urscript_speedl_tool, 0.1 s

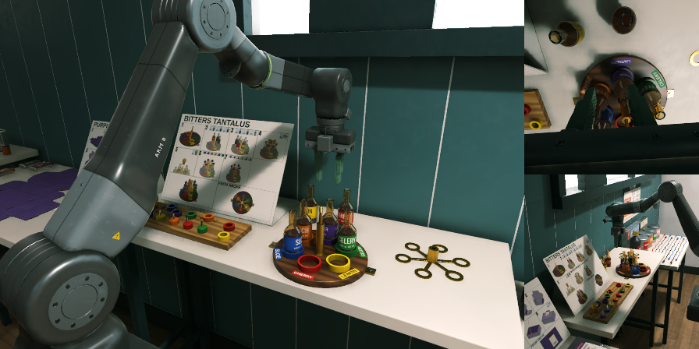R 157 322 836, 0 100 0, 87 0 -49, 38. Base. Camera 494, -1 35 94, 100 2 0

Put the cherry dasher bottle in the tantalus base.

speedl(in_tool([0.192, 0.066, 0.023, 0.00, 0.00, 0.00]), a=5)
rq_move(167)
set_base([0.000, 0.000, 0.00])
